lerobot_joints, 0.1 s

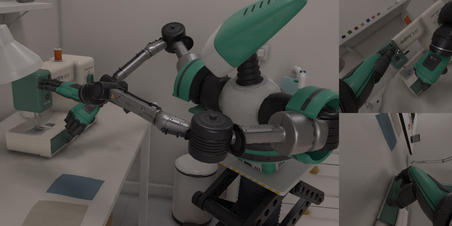R joints 61 128 -64 132 83 -15 -24, 439 -468 55, 33 -43 -84, 80 61 0, 40, tips 15 9 124, 15 84 125, 6 44 74, -10 40 66, -21 39 60. L joints 107 -18 -82 63 70 -26 15, 495 -405 185, 16 -55 -82, -23 79 -57, 28, tips 55 -104 75, 26 -140 101, 5 -153 102, -18 -144 97, -40 -123 85. Torso joints 106. Camera 920 606 554, -61 -72 -33, -77 63 5
{"right_j1.pos": 60.7, "right_j2.pos": 127.5, "right_j3.pos": -63.5, "right_j4.pos": 131.7, "right_j5.pos": 83.2, "right_j6.pos": -14.8, "right_j7.pos": -24.4, "right_grip.pos": 41, "right_thumb_x.pos": 15.2, "right_thumb_y.pos": 9.2, "right_thumb_z.pos": 124.3, "right_index_x.pos": 14.7, "right_index_y.pos": 83.8, "right_index_z.pos": 125.4, "right_middle_x.pos": 5.9, "right_middle_y.pos": 43.8, "right_middle_z.pos": 74.3, "right_ring_x.pos": -10.0, "right_ring_y.pos": 40.2, "right_ring_z.pos": 66.3, "right_little_x.pos": -21.5, "right_little_y.pos": 38.9, "right_little_z.pos": 59.7, "left_j1.pos": 107.0, "left_j2.pos": -17.5, "left_j3.pos": -81.7, "left_j4.pos": 63.3, "left_j5.pos": 70.4, "left_j6.pos": -26.0, "left_j7.pos": 14.8, "left_grip.pos": 29, "left_thumb_x.pos": 55.3, "left_thumb_y.pos": -103.8, "left_thumb_z.pos": 74.5, "left_index_x.pos": 26.2, "left_index_y.pos": -140.5, "left_index_z.pos": 100.8, "left_middle_x.pos": 4.7, "left_middle_y.pos": -153.1, "left_middle_z.pos": 102.1, "left_ring_x.pos": -17.5, "left_ring_y.pos": -144.4, "left_ring_z.pos": 97.2, "left_little_x.pos": -39.8, "left_little_y.pos": -122.9, "left_little_z.pos": 85.0, "t1.pos": 105.6}

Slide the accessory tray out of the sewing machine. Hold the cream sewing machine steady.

{"right_j1.pos": 60.2, "right_j2.pos": 126.4, "right_j3.pos": -63.7, "right_j4.pos": 130.3, "right_j5.pos": 83.9, "right_j6.pos": -14.4, "right_j7.pos": -25.6, "right_grip.pos": 39, "right_thumb_x.pos": 15.2, "right_thumb_y.pos": 11.6, "right_thumb_z.pos": 124.3, "right_index_x.pos": 15.7, "right_index_y.pos": 81.8, "right_index_z.pos": 125.4, "right_middle_x.pos": 5.9, "right_middle_y.pos": 43.5, "right_middle_z.pos": 74.2, "right_ring_x.pos": -9.6, "right_ring_y.pos": 40.3, "right_ring_z.pos": 66.3, "right_little_x.pos": -21.2, "right_little_y.pos": 38.8, "right_little_z.pos": 59.9, "left_j1.pos": 107.0, "left_j2.pos": -17.7, "left_j3.pos": -81.7, "left_j4.pos": 63.0, "left_j5.pos": 70.5, "left_j6.pos": -26.0, "left_j7.pos": 14.6, "left_grip.pos": 29, "left_thumb_x.pos": 55.2, "left_thumb_y.pos": -103.8, "left_thumb_z.pos": 75.1, "left_index_x.pos": 26.9, "left_index_y.pos": -143.1, "left_index_z.pos": 97.3, "left_middle_x.pos": 4.8, "left_middle_y.pos": -153.2, "left_middle_z.pos": 101.9, "left_ring_x.pos": -17.4, "left_ring_y.pos": -144.6, "left_ring_z.pos": 97.1, "left_little_x.pos": -39.9, "left_little_y.pos": -123.4, "left_little_z.pos": 84.6, "t1.pos": 105.5}
